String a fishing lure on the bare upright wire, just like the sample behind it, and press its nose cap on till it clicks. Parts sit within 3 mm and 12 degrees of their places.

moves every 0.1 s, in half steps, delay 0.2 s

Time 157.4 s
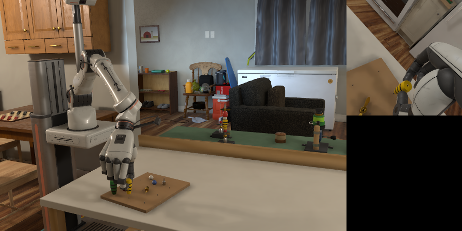C512 R457623527500600500484500401007t524545654i525585657m509562597r486558586l470557578e409523645

R518474540
R532462562500498500500
R538460580500494502500
R544458590500492502500
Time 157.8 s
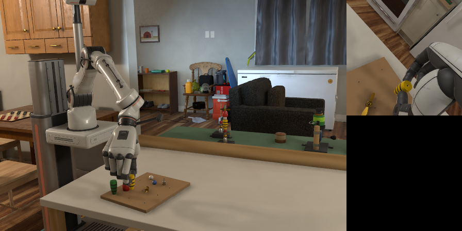C512 R459621530500600500485500401007t524545654i525585657m509562597r486558586l470557578e410519648

R546460594502494500500
R546462594502492500500
R546464596502492500500
R548464596502492500500
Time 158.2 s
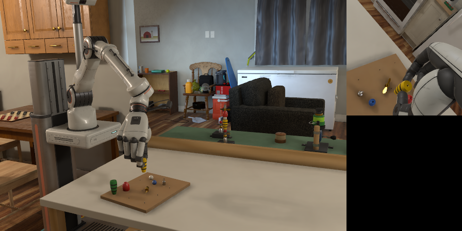C512 R469612551500600499489499401007t524545654i525585657m509562597r486558586l470557578e410508659

R548466596502492502500
R548468596502490502500
R548468598504490500500
R548470598504490500500
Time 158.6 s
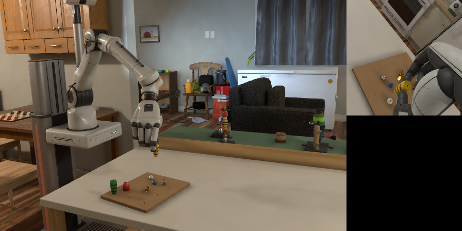C512 R480604571500600498496498400007t524545654i525585657m509562597r486558586l470557578e410500671

R548470596502490500500
R548472596502490500500
R548472596502490500500
R548472596502488500500
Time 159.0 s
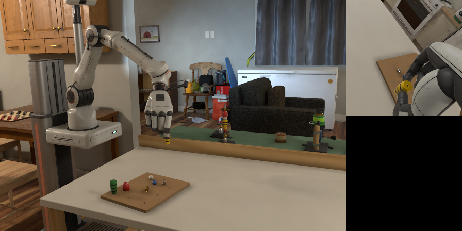C512 R491598592500600499503499400007t524545654i525585657m509562597r486558586l470557578e409495682

R548472596502488500500
R548474598504490500500
R550474596504490500500
R550476596502488500500
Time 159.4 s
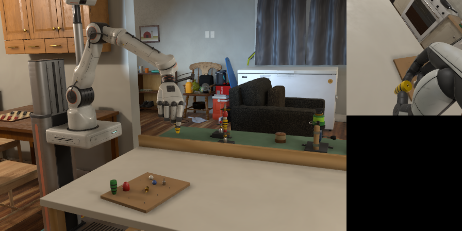C512 R500593610500600498510498401007t524545654i525585657m509562597r486558586l470557578e408491691

R548476596502488500500
R548476598502490500500
R548476596502490500500
R548478596502490500500
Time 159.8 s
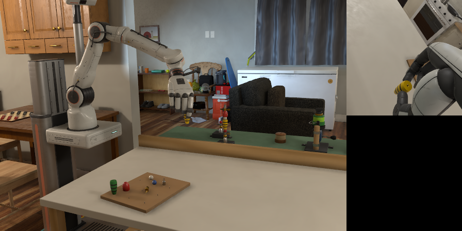C512 R511588630500600499518499402007t524545654i525585657m509562597r486558586l470557578e409490697

R548478596502488500500
R548480596502488500500
R548480598502490500500
R548480598502490500500
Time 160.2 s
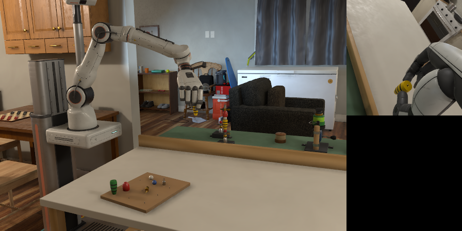C512 R524583654500600499526499403007t524545654i525585657m509562597r486558586l470557578e412491703

R548482596502490500500
R548484594502492500500
R548484596502492498500
R548486596502490498500
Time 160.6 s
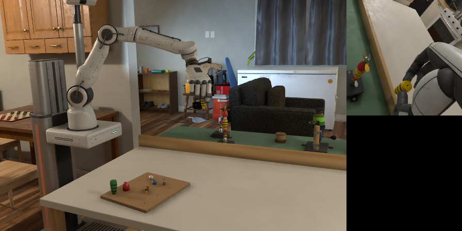C512 R535580675499600499533499405007t524545654i525585657m509562597r486558586l470557578e417494708

R548486596502490498500
R548488596502492500500
R546490596502494500500
R544494590502494498500
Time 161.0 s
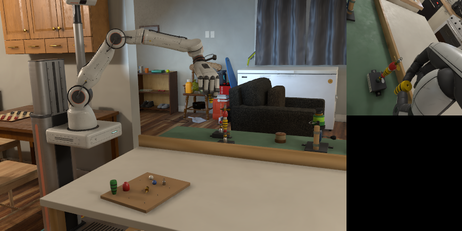C512 R546577696500600499538499408007t524545654i525585657m509562597r486558586l470557578e425499715

R542496584502494498500
R532498566
R520500544
R508500520
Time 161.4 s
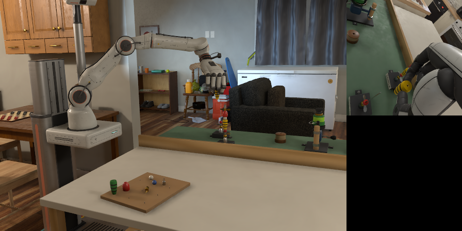C512 R556576715500600499542500409007t524545654i525585656m509562597r486558586l470557578e435508722

hold
R498496498
hold
R498498498
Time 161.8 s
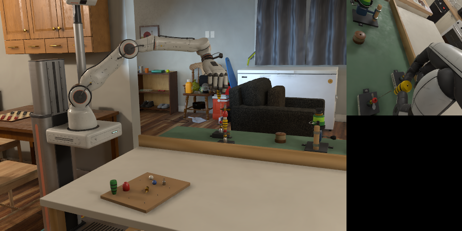C512 R558576719500600500542500409007t524545654i525585656m509562597r486558586l470557578e438512725

R506502500
R512506504
R510512504
R502516502
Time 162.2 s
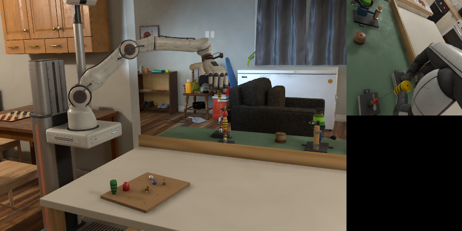C512 R559577720500600500542500409007t524545654i525585656m509562597r486558586l470557578e439513725

R498520500
R496532500
R496556500
R496574500500500498500
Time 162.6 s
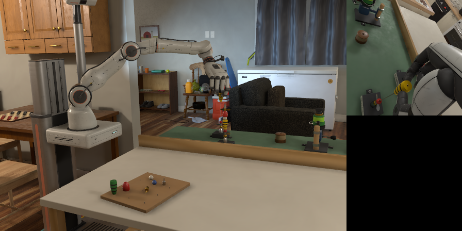C512 R561581720500600500542500409007t524545654i525585657m509562597r486558586l470557578e441515726

R496578498504500492500
R496570498506500486500
R494556496510500478500
R494546496514500472500
